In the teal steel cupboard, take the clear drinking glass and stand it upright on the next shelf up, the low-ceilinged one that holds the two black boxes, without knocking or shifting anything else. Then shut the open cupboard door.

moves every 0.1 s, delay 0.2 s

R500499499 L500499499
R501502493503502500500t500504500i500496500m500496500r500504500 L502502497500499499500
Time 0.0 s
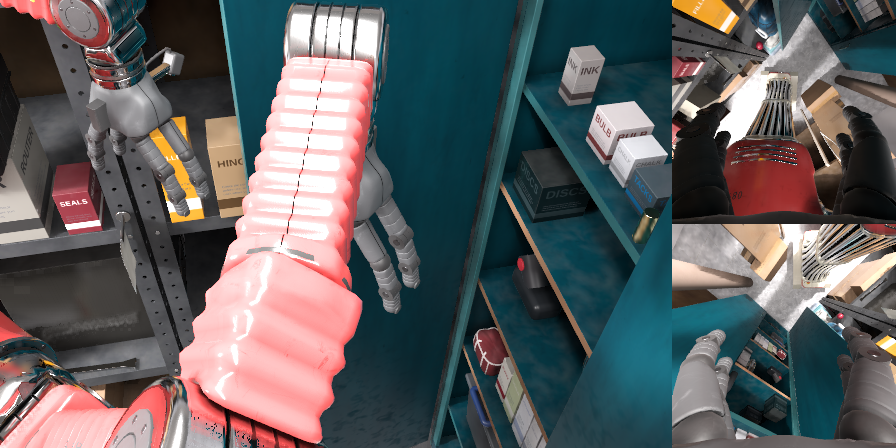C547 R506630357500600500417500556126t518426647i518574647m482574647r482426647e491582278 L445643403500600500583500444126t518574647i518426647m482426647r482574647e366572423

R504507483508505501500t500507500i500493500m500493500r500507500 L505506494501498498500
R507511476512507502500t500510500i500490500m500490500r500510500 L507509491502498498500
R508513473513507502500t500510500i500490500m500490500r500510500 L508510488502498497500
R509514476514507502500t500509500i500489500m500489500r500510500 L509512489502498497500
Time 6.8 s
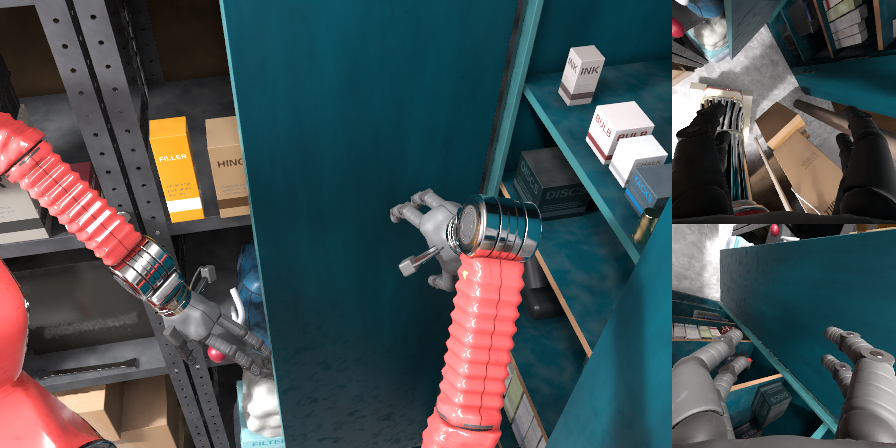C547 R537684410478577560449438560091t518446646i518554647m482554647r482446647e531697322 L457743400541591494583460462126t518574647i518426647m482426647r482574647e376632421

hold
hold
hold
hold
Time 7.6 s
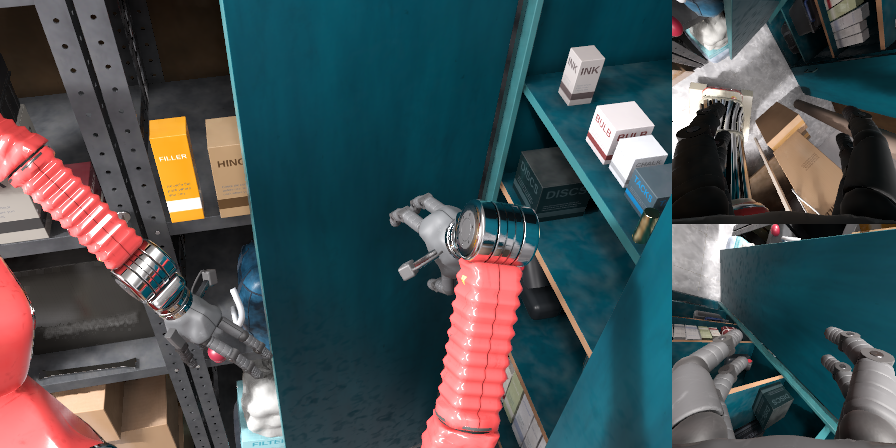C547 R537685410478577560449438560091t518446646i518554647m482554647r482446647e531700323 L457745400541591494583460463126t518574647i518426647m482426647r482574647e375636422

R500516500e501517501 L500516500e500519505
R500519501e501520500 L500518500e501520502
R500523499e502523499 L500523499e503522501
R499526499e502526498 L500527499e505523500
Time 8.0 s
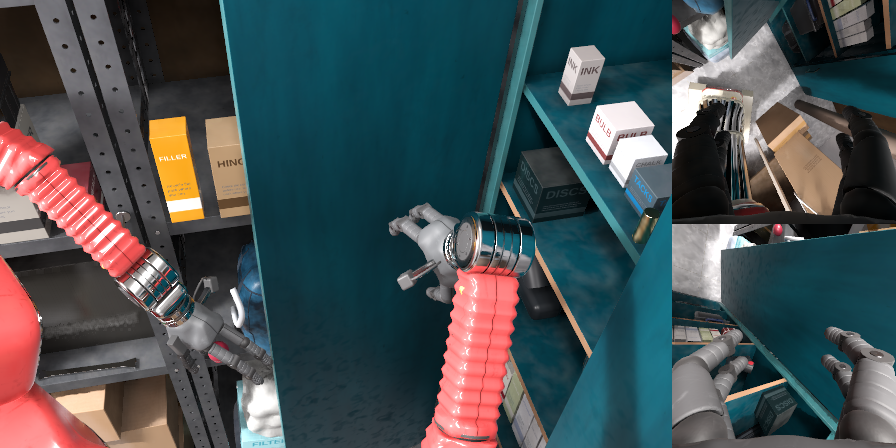C547 R537691411478577560449438560091t518446646i518554647m482554647r482446647e531705323 L457751400541591494584460463126t518574647i518426647m482426647r482574647e376641424

R499526500e502526499 L499526500e505523501
R500522501e502523501 L499521500e502521502
R500519500e502521501 L499519500e501520502
R499519499e502521501 L499519499e502520502
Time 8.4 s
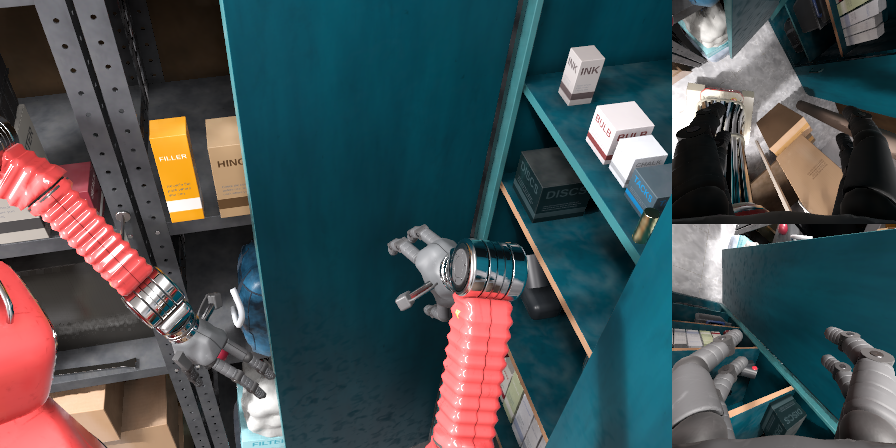C547 R537701410478577560449438560091t518446646i518554647m482554647r482446647e532715322 L457760400541591494583460462126t518574647i518426647m482426647r482574647e377650424

R499519499e502521501 L500520499e502521502
R500520500e502521501 L500519500e501521502
R500520500e502522502 L500519500499500500500e501521503
R499521499e502523501 L499521500e502521502
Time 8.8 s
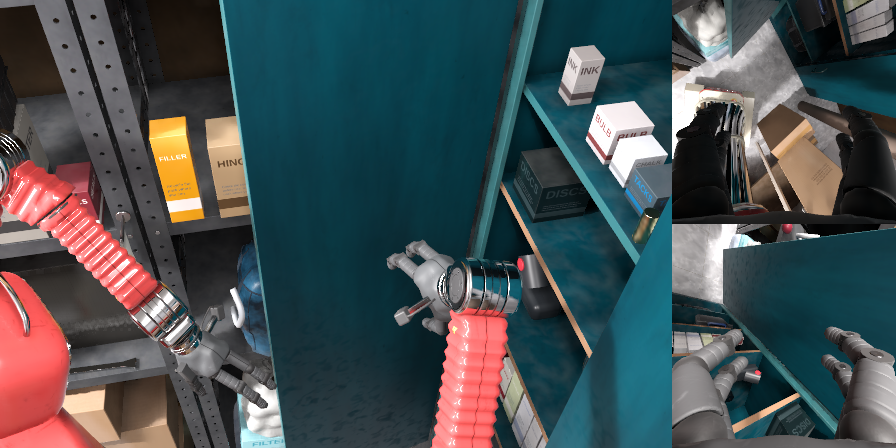C547 R537711411478577560449438560091t518446646i518554647m482554647r482446647e533724322 L457770400541591494583460462126t518574647i518426647m482426647r482574647e378659425

R499520500499500501500e502522501 L500520500e502521502
R499520500e502522501 L500521499e503521502
R500519500500500500500e502522502 L499519499e502520503
R500519499e503522501 L499519499e502520503
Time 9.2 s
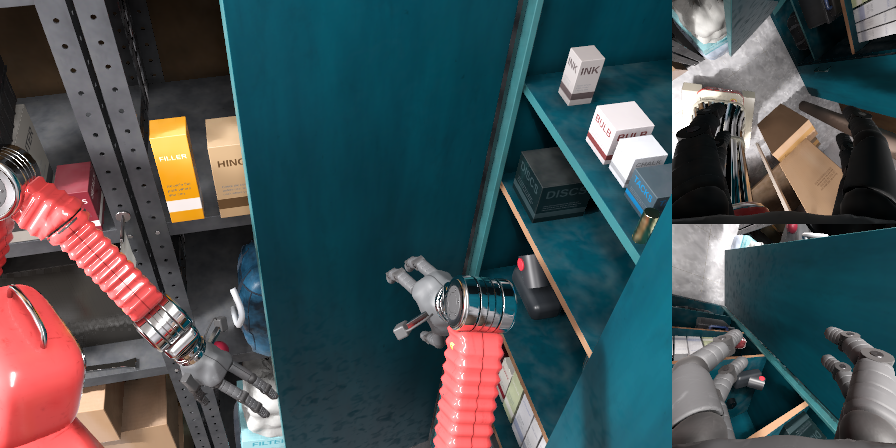C547 R537721411477577559450438561091t518446646i518554647m482554647r482446647e534734323 L457779400541591493583459463126t518574647i518426647m482426647r482574647e378668426

R500519499e503522500 L499519500e502520502
R499519499e503522500 L500519500e502520502
R499519499e503523501 L500519500e502521503
R499520499e503524501 L500520499e503521503
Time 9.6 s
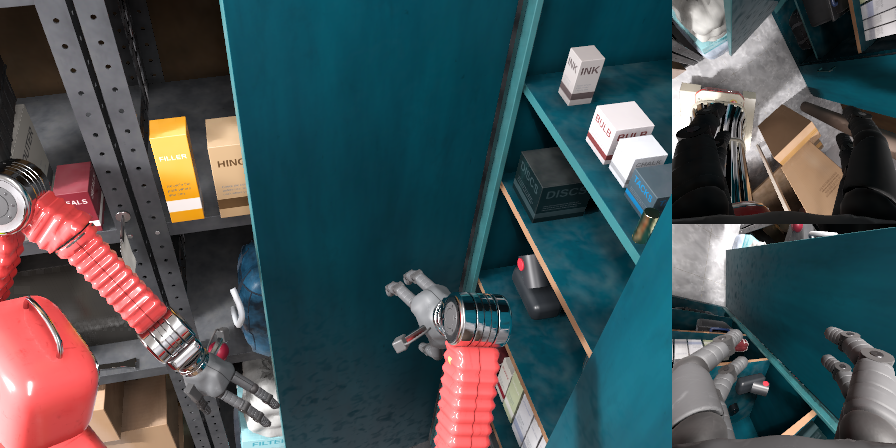C547 R537729411477577559450438561091t518446646i518554647m482554647r482446647e535743323 L457788400541591494583459463126t518574647i518426647m482426647r482574647e379676427

R500519500e503522501 L499519499e502520503
R499518499e503521501 L499519499e502520503
R499519499e503523501 L499520499e503521504
R499518499e503522501 L500518500e502521505
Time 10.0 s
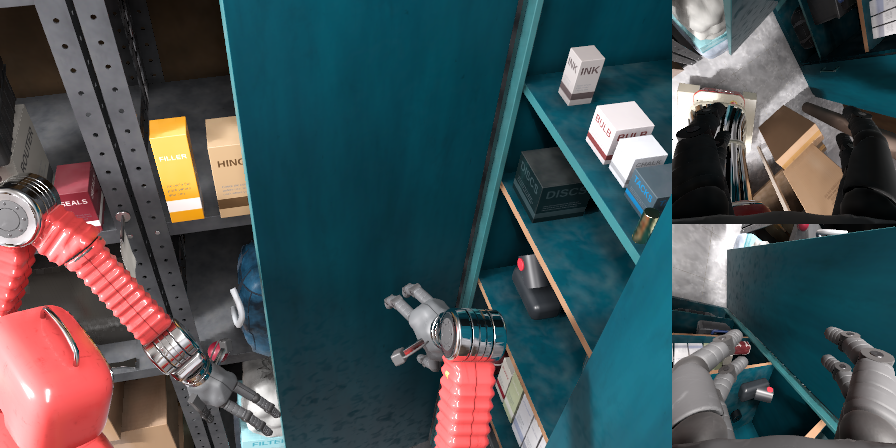C547 R537738411477577559450439561091t518446646i518554647m482554647r482446647e536753323 L457797400541591493583459463126t518574647i518426647m482426647r482574647e380685429

R499516499e503521502 L500516500e500522507
R499512498e503519505 L499512499501500500500e498522510
R499507498e502513503 L499508499e498517510
Re501506501 Le500509507
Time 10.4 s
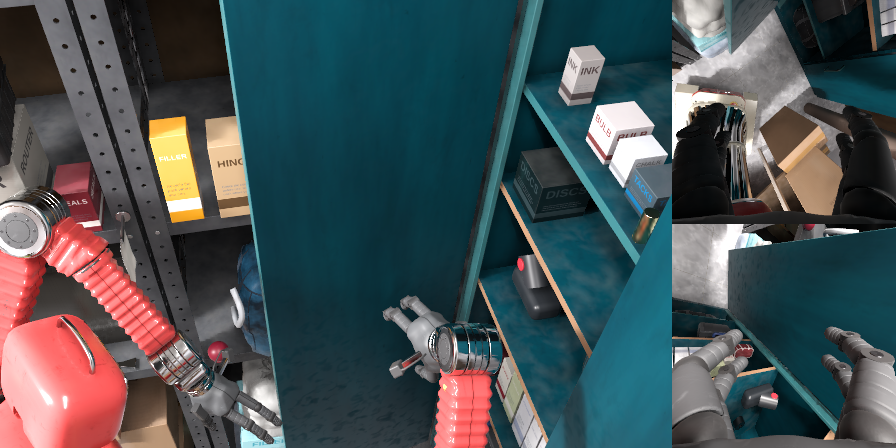C547 R537746411477577559450438561091t518446646i518554647m482554647r482446647e538762324 L457805400541591494584460463126t518574647i518426647m482426647r482574647e380694431

hold
R499499499 L499499499
R499500500
hold
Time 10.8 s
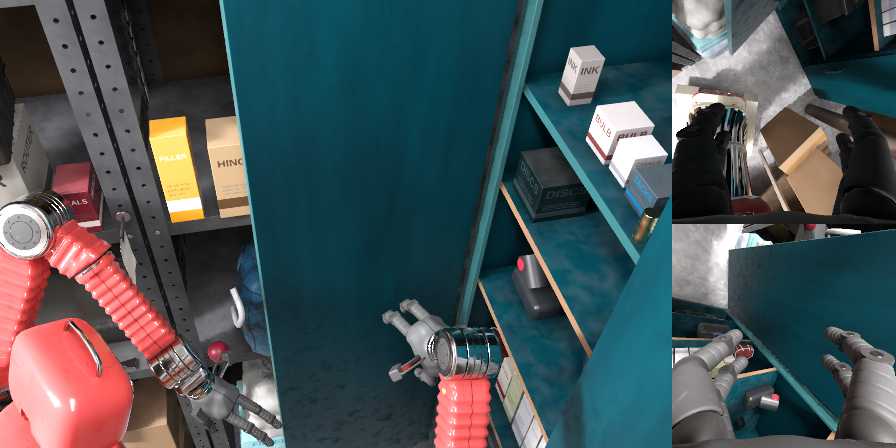C547 R537747410477577560449438560091t518446646i518554647m482554647r482446647e538765325 L457806400541591494583460462126t518574647i518426647m482426647r482574647e379698434

hold
R502496507500503497500 Le501502503
R505493517498507494500e499486510 L500500499e502504505
R507490526497511492500e498480517 L501500499e503504505
R509488529497513491500 L501500499501500500500e504505505
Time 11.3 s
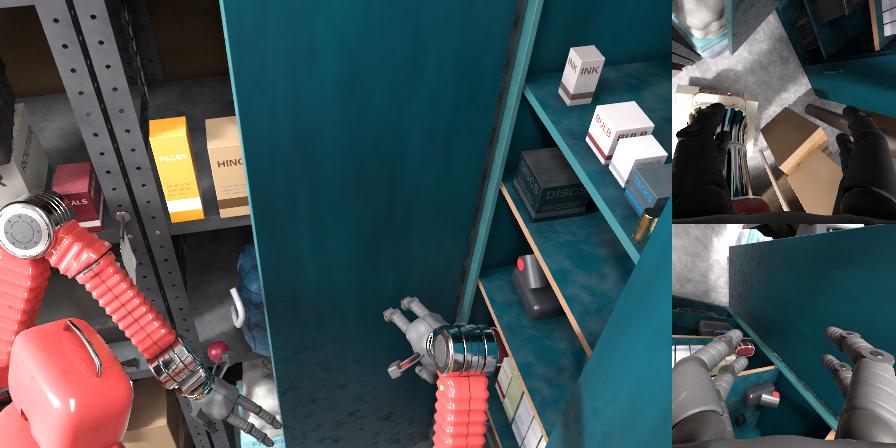C547 R538746412481578560450440562091t518446646i518554647m482554647r482446647e538764326 L457806399541591494584460462126t518574647i518426647m482426647r482574647e380699435

R511488530496514489500 L501500499e504505505
R511489530496514488500 L501501499501499500500e504505505
R511491527496514488500 Le503505505
R512493524496514487500 L501500499e503506506
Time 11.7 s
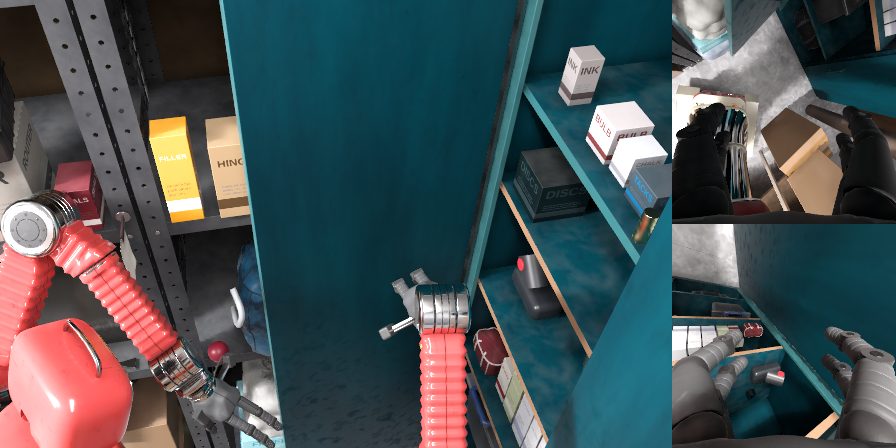C547 R542742424503582557455451574091t518446646i518554647m482554647r482446647e536756336 L458807399541591495584460462126t518574647i518426647m482426647r482574647e381700437

R512494521497514486500 L501500499e503505506
R511495519497513486500 Le503506506
R513496515496512485500 L501500499501499500500e504506506
R513498512496511485500 L501500499e504506506
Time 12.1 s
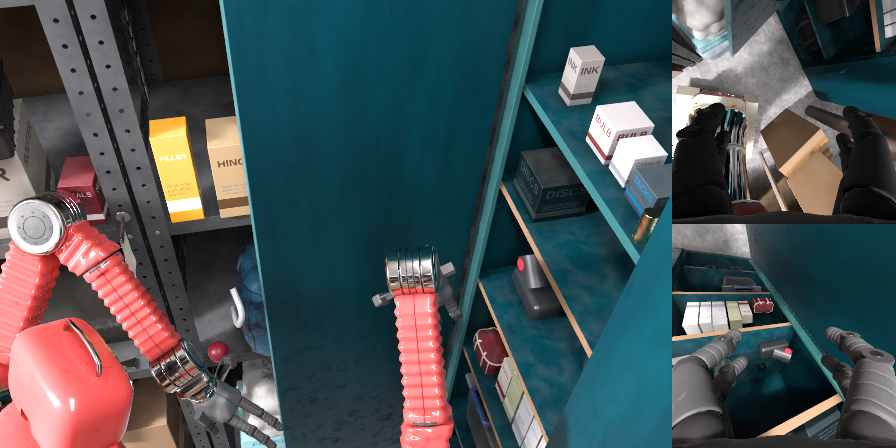C547 R548740434529582549463463585091t518446646i518554647m482554647r482446647e533749346 L458807399541591496584460463126t518574647i518426647m482426647r482574647e382703439

R514499509496511485500 L501500498e504504503
R514500506496511485500 L501500498e503502500
R515500503496510484500 L500500499501500500500e503500498
R516501501496509484500 L500500499e503500497
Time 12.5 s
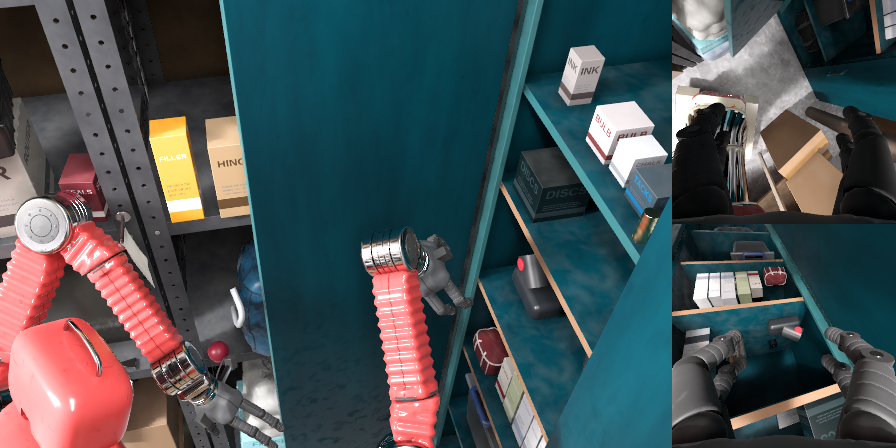C547 R555739439553576537470475592091t518446646i518554647m482554647r482446647e530746352 L459808399541591497584461463126t518574647i518426647m482426647r482574647e383705442

R518502498496508484500 L501500498501499500500e503499497
R518503497496507483500 L501500499
R519503494495507483500 L501500499
R519503492495507484500 L501500498
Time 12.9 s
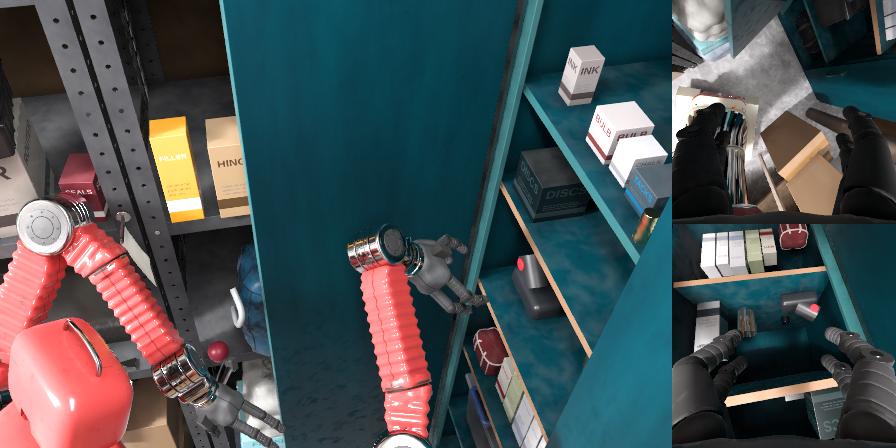C547 R563740439574563525478487597091t518446646i518554647m482554647r482446647e529745355 L459808398541591498585461463126t518574647i518426647m482426647r482574647e384705441

R518503492496506485500 L500500498501500499500
R516503492497504487500 L500500499
R511502494498503491500 L500499499
R504500497
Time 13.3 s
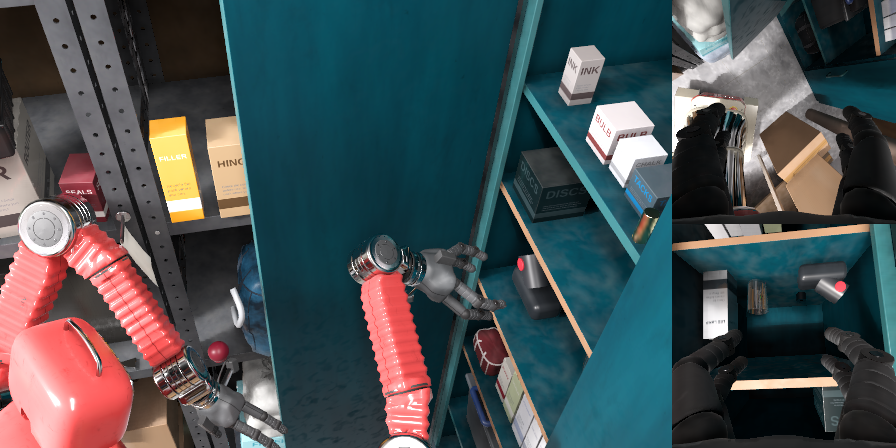C547 R571742436588546514485497599091t518446646i518554647m482554647r482446647e530747354 L460809398542591499584461463126t518574647i518426647m482426647r482574647e385705440

hold
R499498499500500499500
hold
hold
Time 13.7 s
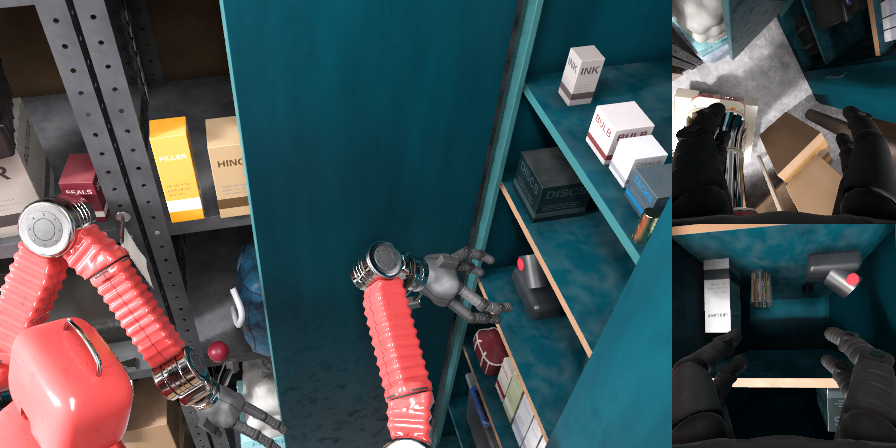C547 R574742435590541512487499599091t518446646i518554647m482554647r482446647e531748352 L460809398542591499584461463126t518574647i518426647m482426647r482574647e386704439

hold
hold
Le500496494
Le500490484
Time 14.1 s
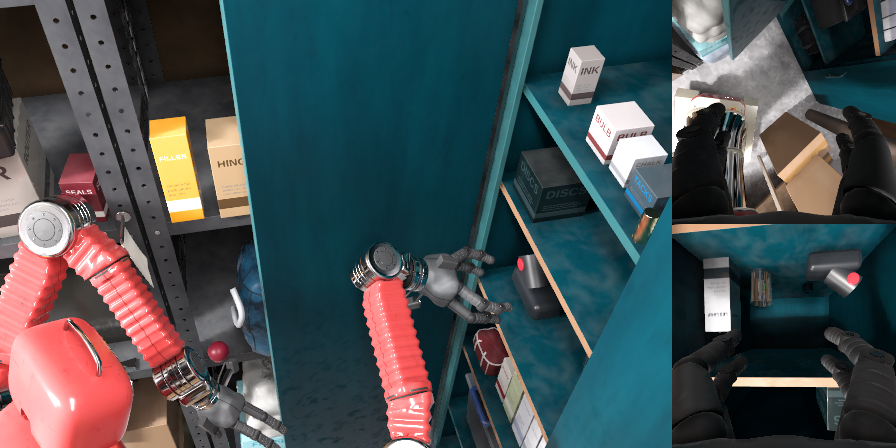C547 R574742435591540512487500599091t518446646i518554647m482554647r482446647e531748352 L460809398542591499584461463126t518574647i518426647m482426647r482574647e386704439

Le499486477
Le499486475
Le499489479
hold
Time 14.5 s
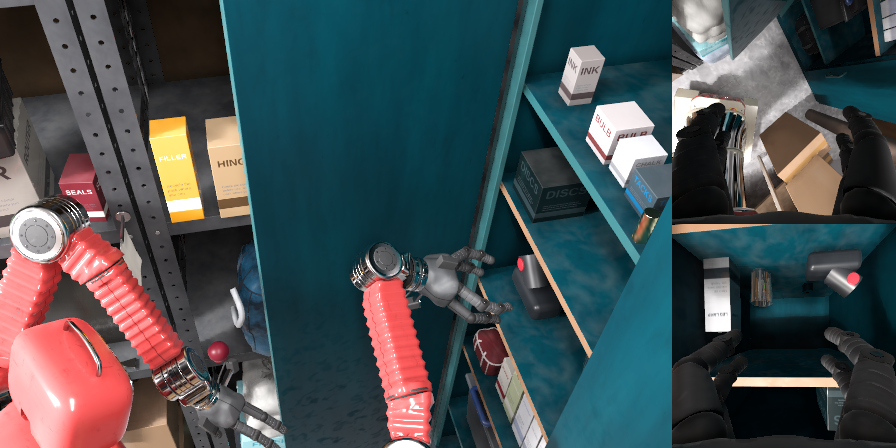C547 R574742435591540512487500599091t518446646i518554647m482554647r482446647e531748352 L460809398542591499584461463126t518574647i518426647m482426647r482574647e385701434

hold
hold
hold
hold
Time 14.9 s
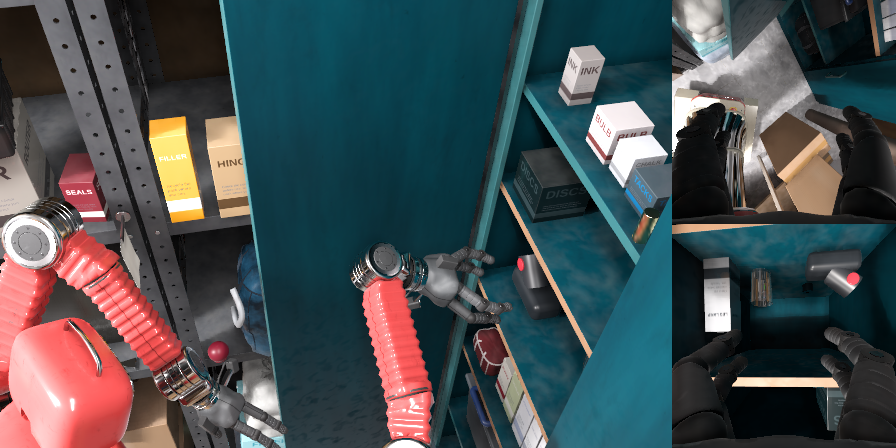C547 R574742435591540512487500599091t518446646i518554647m482554647r482446647e531748352 L460809398542591499584461463126t518574647i518426647m482426647r482574647e385698429

hold
hold
hold
hold
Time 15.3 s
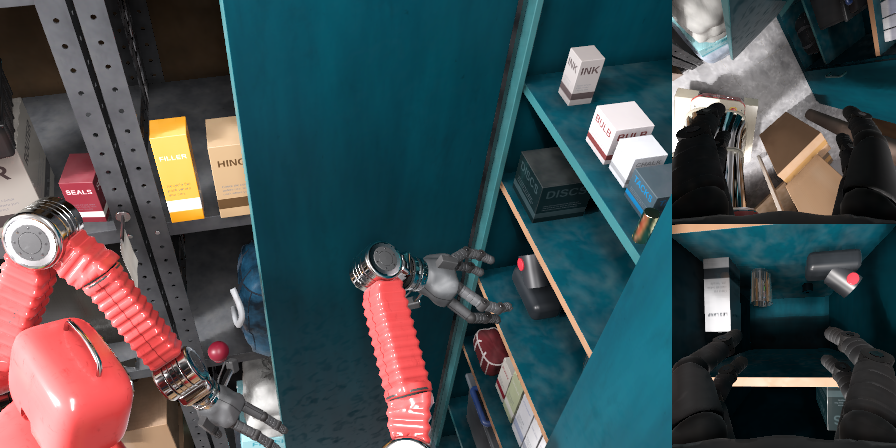C547 R574742435591540512487499599091t518446646i518554647m482554647r482446647e531748352 L460809398542591499584461463126t518574647i518426647m482426647r482574647e385698429

R514505497500502500500t500507500i500498500m500498500r500502500
R528511494500504500500i500496500m500496500r500504500
R537516492500505500500
R539517492500505500500i500496500m500496500r500505500
R542518491500505500500i500496500m500496500r500504500e503506499
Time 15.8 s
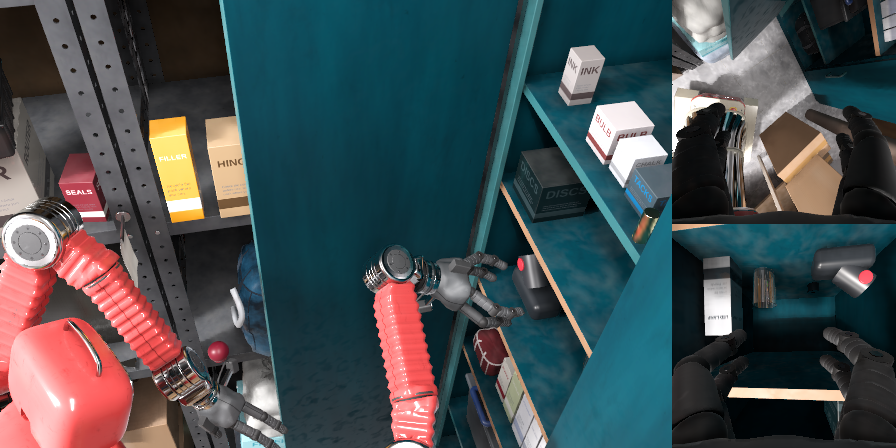C547 R581746434591541509491500600083t518452646i518552647m482552647r482448647e532750352 L460809398542591499584461463126t518574647i518426647m482426647r482574647e385698429

R543519491500505500500 Le501500498
R541518492500505499500t500504501i500489500m500489500r500511500
R536515493500504499500t500498500i500499500m500499500r500501500
R532514493500504500500t500501500i500496500m500496500r500504500
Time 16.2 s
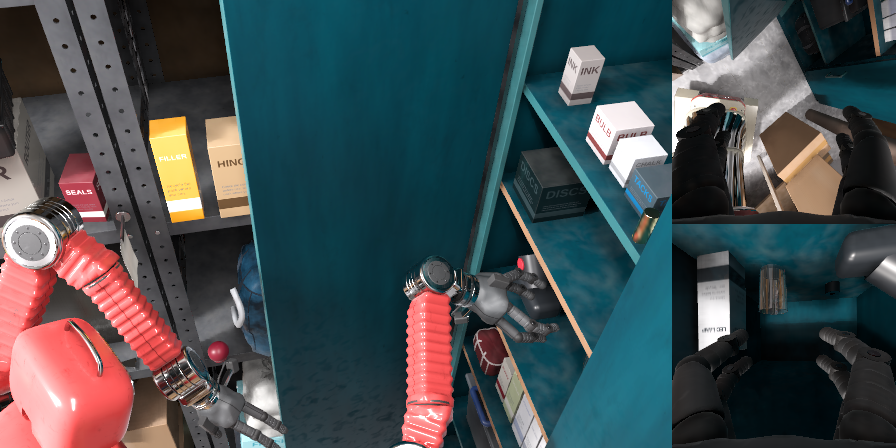C547 R597753431591541502498500600079t518453646i518548647m482548647r482452647e532753352 L460809398542591499584461463126t518574647i518426647m482426647r482574647e385698429

R528512495500503500500t500498500i500504500m500504500r500496500
R522509496500503500500r500497500
R517506496
R509503497500501499500
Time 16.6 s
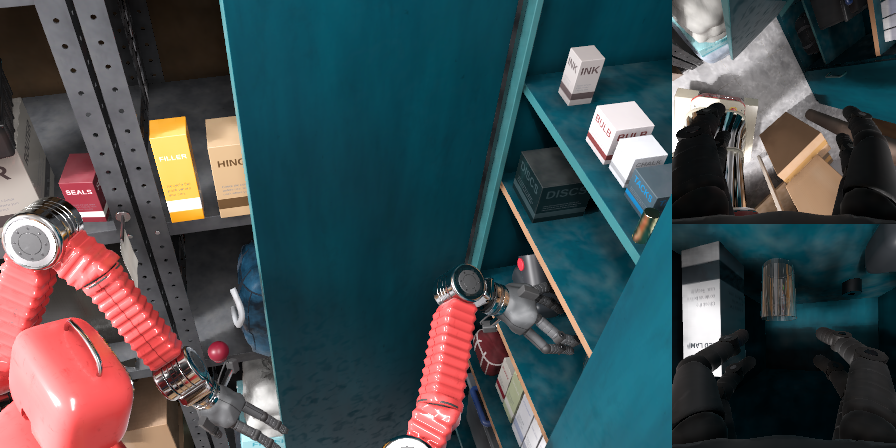C547 R613760429591541496504500600075t518453647i518545647m482545647r482456647e532756355 L460809398542591499584461463126t518574647i518426647m482426647r482574647e385698428

hold
R499498499
hold
R501499499
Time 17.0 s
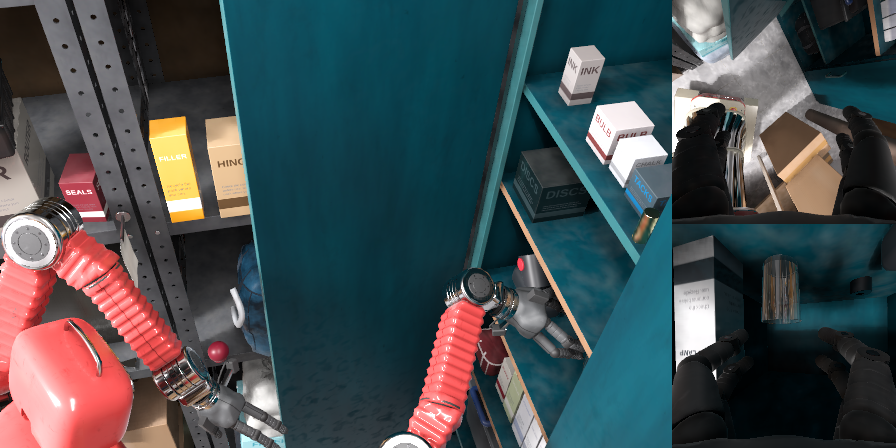C547 R616762428591540495506500600078t518453647i518546647m482546647r482454647e531757357 L460809398542591499584461463126t518574647i518426647m482426647r482574647e385698428

R507504499500501500500
R512510498501502500500
R514514498
R514515497
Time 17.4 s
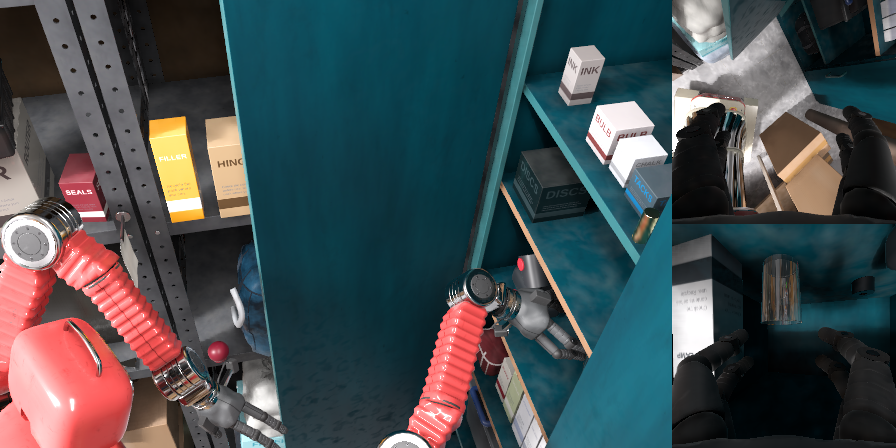C547 R618763428591540494506500600078t518453647i518546647m482546647r482454647e531757358 L460809398542591499584461463126t518574647i518426647m482426647r482574647e385698428

R513516497500500500500
R513516497
R513516498
R513515498
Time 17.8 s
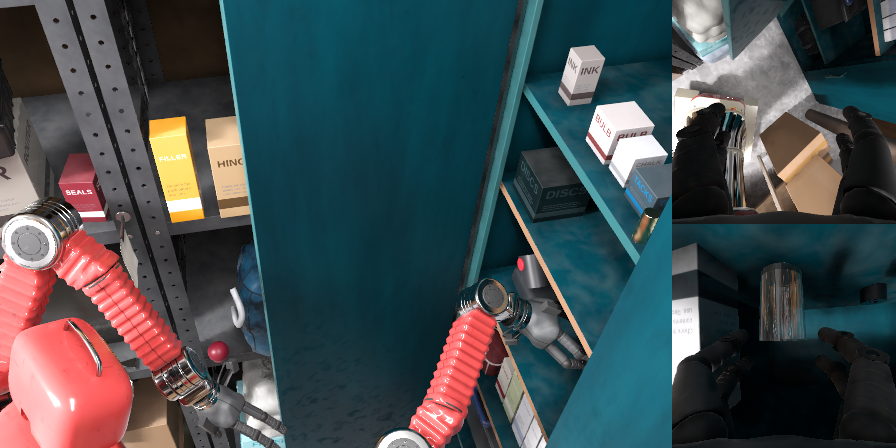C547 R624771427591540493508500600078t518453647i518546647m482546647r482454647e531760360 L460809398542591499584461463126t518574647i518426647m482426647r482574647e385698428

R513515497
R512515497
R511514498
R509510498
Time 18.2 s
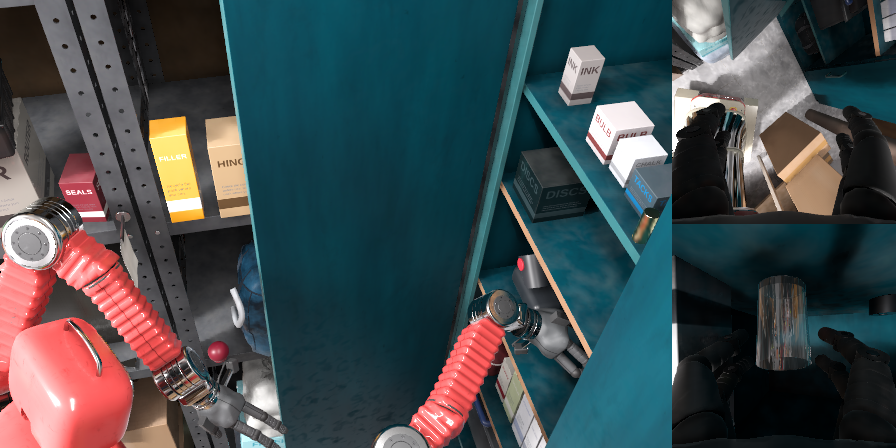C547 R630778426591540493508500600078t518453647i518546647m482546647r482454647e530763363 L460809398542591499584461463126t518574647i518426647m482426647r482574647e385698428

R505505498
R501501499
hold
hold
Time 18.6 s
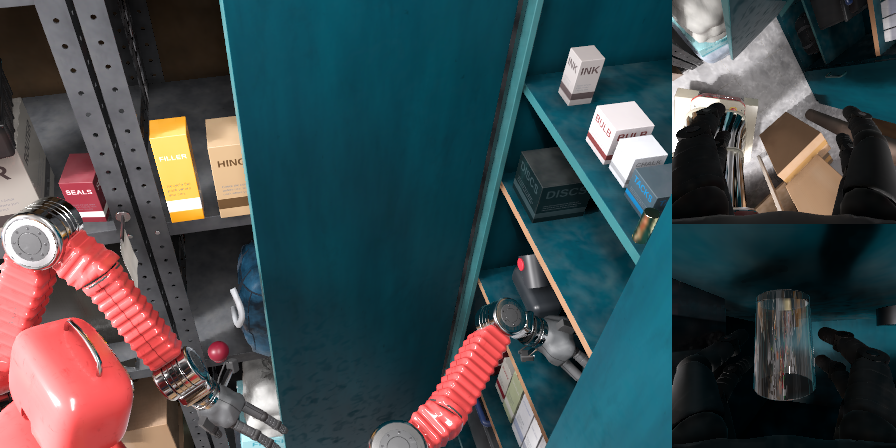C547 R634783426591540493508500600078t518453647i518546647m482546647r482454647e529766366 L460809398542591499584461463126t518574647i518426647m482426647r482574647e385698428

Rt500504500i500497500m500497500r500503500
Rt500505500i500495500m500495500r500505500
hold
Rt500504500i500495500m500495500r500505500
Rt500504500i500495500m500495500r500505500
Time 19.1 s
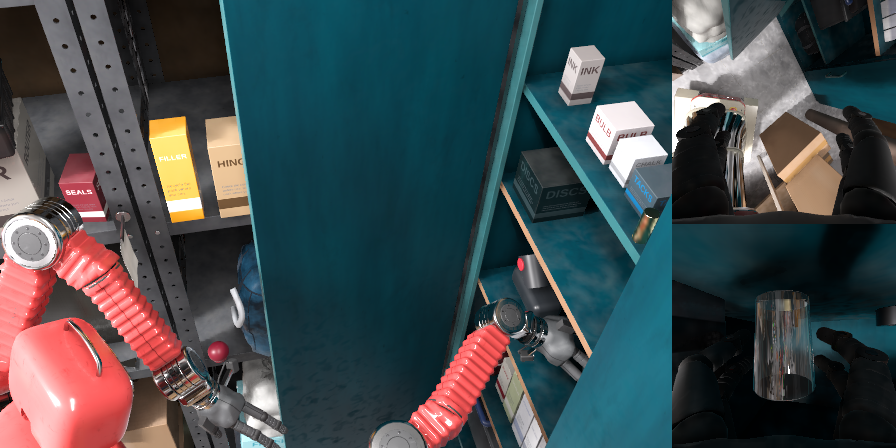C547 R634783426591540493508500600071t518456647i518544647m482544647r482457647e529766366 L460809398542591499584461463126t518574647i518426647m482426647r482574647e385698428

Rt500504500i500495500m500495500r500505500
Rt500505500i500495500m500495500r500500499
Rt500505500i500495500m500500499
Rt500501500i500498500m500498500r500502500
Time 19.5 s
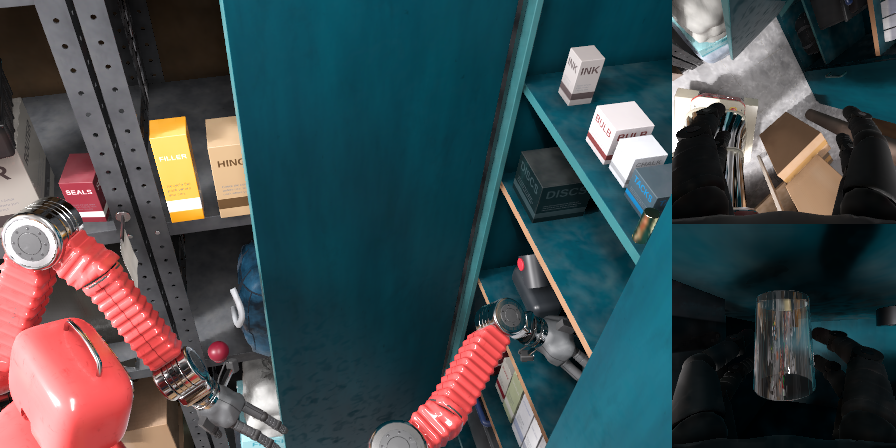C547 R634783426591540493508500600061t518461647i518538647m482540647r482459647e529766366 L460809398542591499584461463126t518574647i518426647m482426647r482574647e385698428

Rt500507499i500489498m500488498r500513499
Rt500514497i500479495m500477496r500523496
Rt500519496i500473493m500472494r500528494
R499494499
R499487499
R495481500500500500500
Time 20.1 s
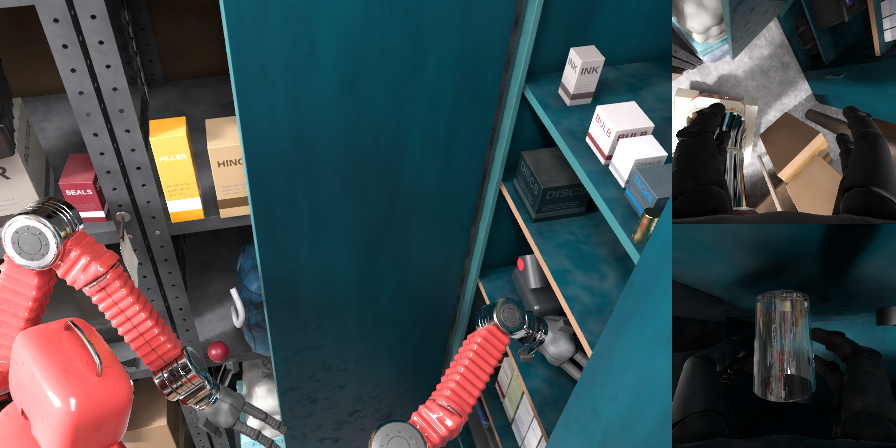C547 R634783426591540493508500600057t518463647i518536646m482538646r482461646e529766366 L460809398542591499584461463126t518574647i518426647m482426647r482574647e385698428

R490478501
R485474501
R482472501
R479469502
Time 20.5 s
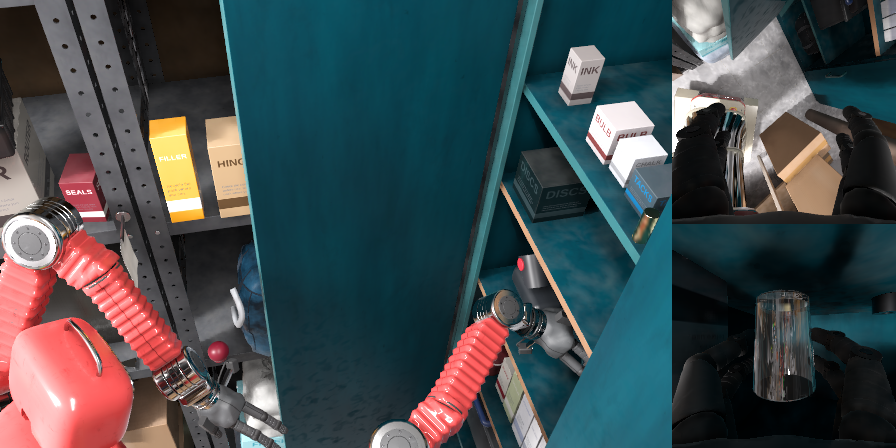C547 R631776426591541493508500600057t519463647i518536646m482538646r482461646e529763365 L460809398542591499584461463126t518574647i518426647m482426647r482574647e385698428

R476468503
R473464503
R472463502
R466464505500499500500
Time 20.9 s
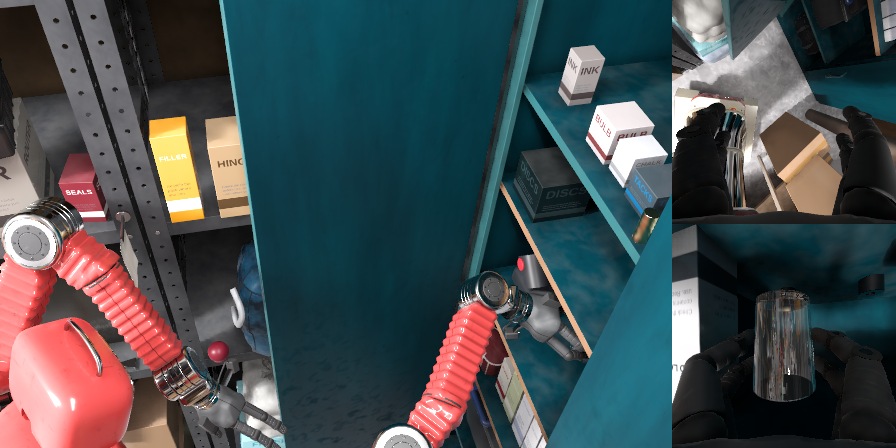C547 R622763427591540493507500600057t519463647i518536646m482538646r482461646e530758361 L460809398542591499584461463126t518574647i518426647m482426647r482574647e385698428

R457469508500497500500
R453473509500496500500e501488491
R452476509500496500500e499488495
R451476510500495500500e498488498
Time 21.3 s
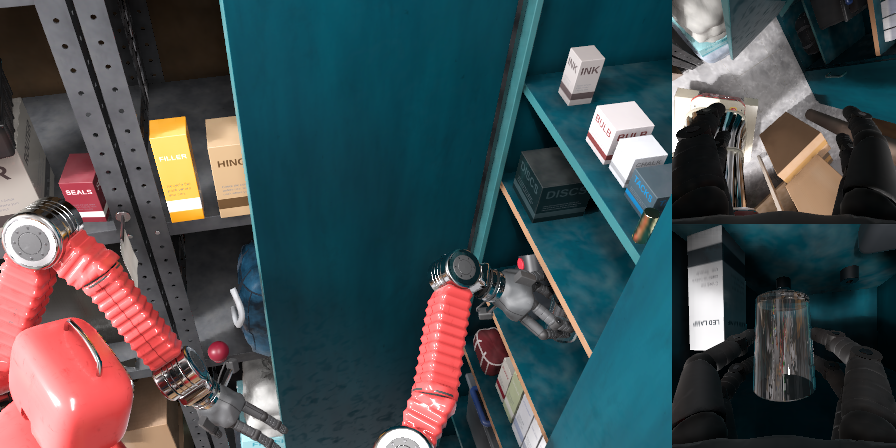C547 R606750430591540496504500600057t519463647i518536646m482538646r482461646e530752358 L460809398542591499584461463126t518574647i518426647m482426647r482574647e385698428

R450477511500495500500e496487500
R452476510500495500500e495487504
R453474508500495501500e494487505
R458466502500495501500
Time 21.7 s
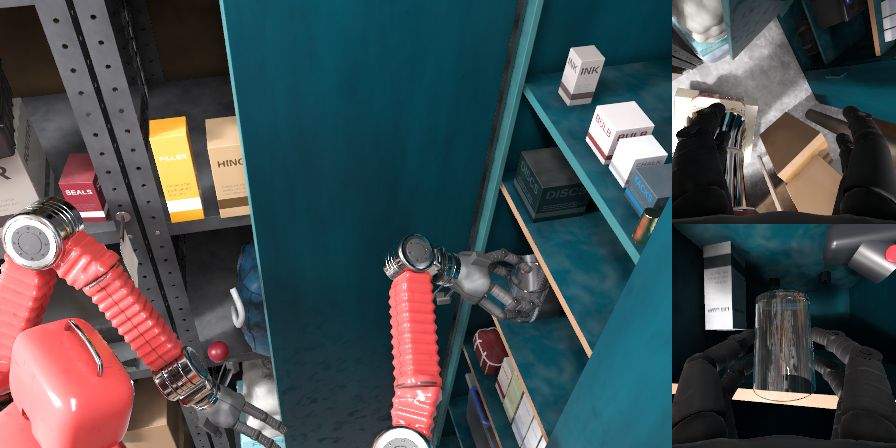C547 R586741434592540503497500600057t519463647i518536646m482538646r482461646e529747356 L460809398542591499584461463126t518574647i518426647m482426647r482574647e385698429

R469460493500496500500
R483456486500496500500
R496458480
R502459477500498500500
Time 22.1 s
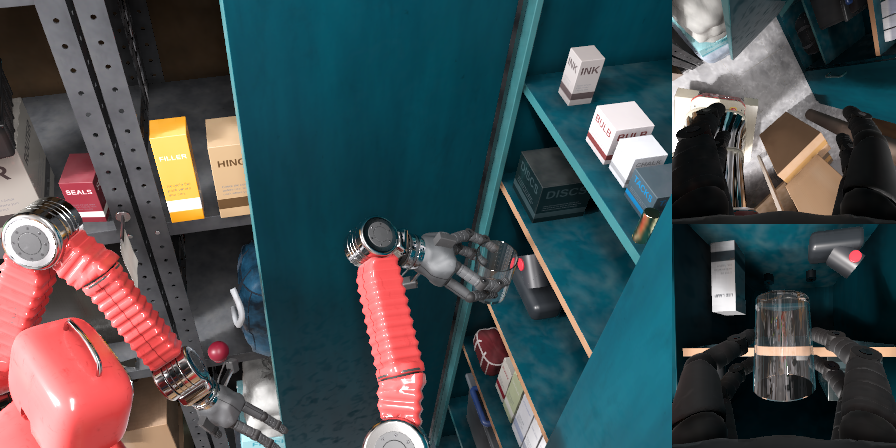C547 R571726434591540509490500600057t519463647i518536646m482538646r482461646e527740357 L460809398542591499584461463126t518574647i518426647m482426647r482574647e385698428

R503460477500498500500
R503464480500498500500
R503465481
R502473485501499499500
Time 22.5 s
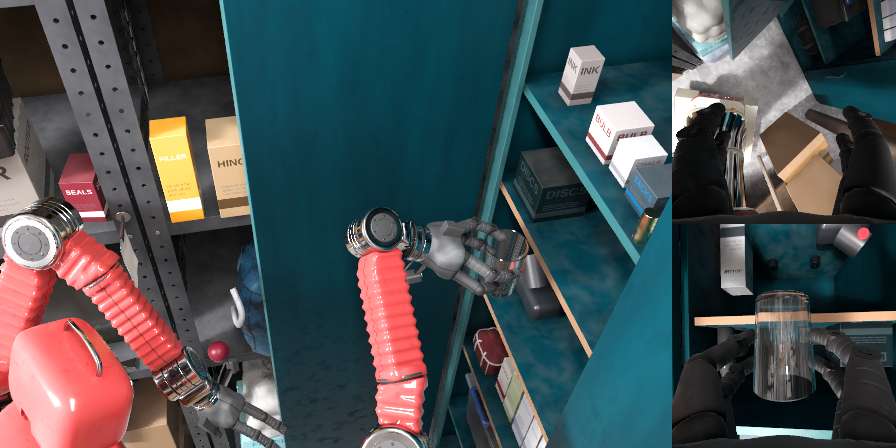C547 R571710425590541512487500599057t519463647i518536646m482538646r482461646e526734352 L460809398542591499584461463126t518574647i518426647m482426647r482574647e385698428

R500486492
R499496498
hold
hold
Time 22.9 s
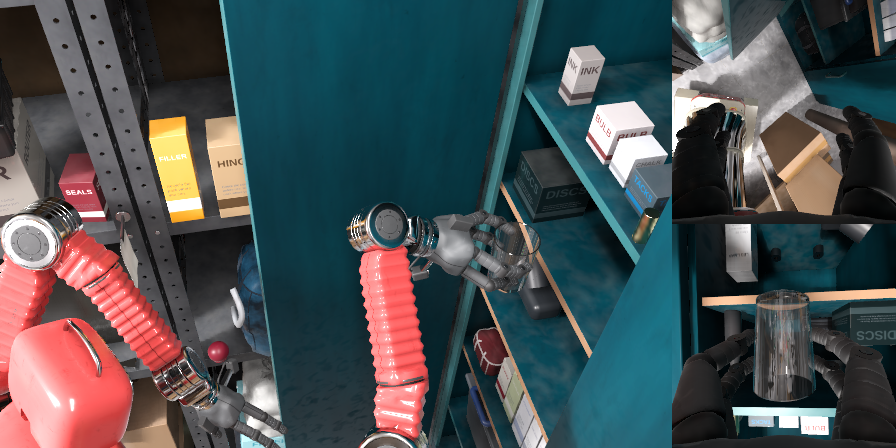C547 R572702421590540513486499599057t519463647i518536646m482538646r482461646e524730349 L460809398542591499584461463126t518574647i518426647m482426647r482574647e385698428

R514499501500500500500
R530500503
R542502504
R545501505
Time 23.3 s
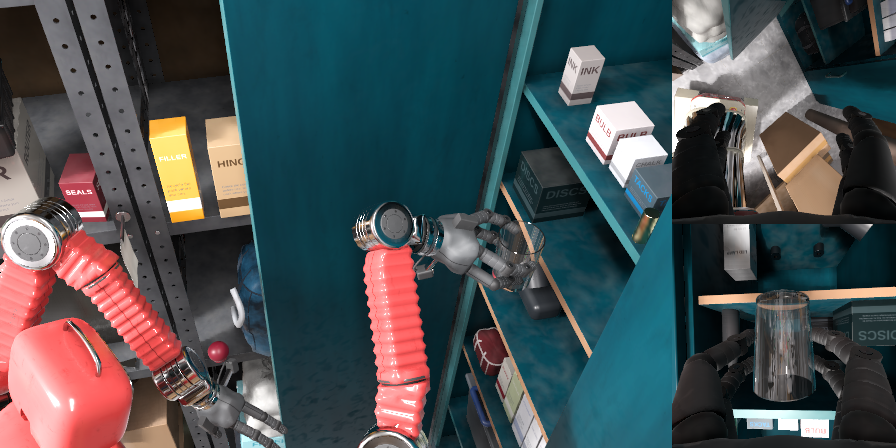C547 R576702422591540513486500599057t519463647i518536646m482538646r482461646e524730350 L460809398542591499584461463126t518574647i518426647m482426647r482574647e385698428

R546500505
R546501505
R541503504
R532505503
